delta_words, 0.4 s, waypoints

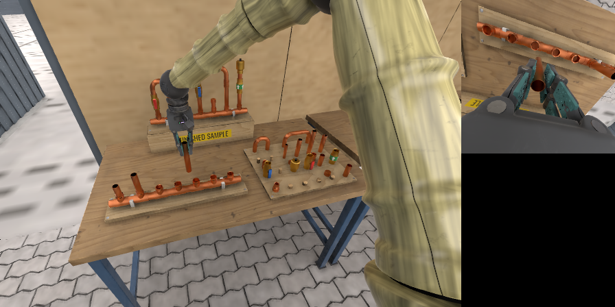R -165 445 627, 0 100 0, -96 0 -27, 18. Base. Head -14 37. Camera 649, 0 60 80, 100 0 0

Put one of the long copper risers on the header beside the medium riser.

R left 83 up 4 near 41 tipaway 0 close 18 B500500500 E500500
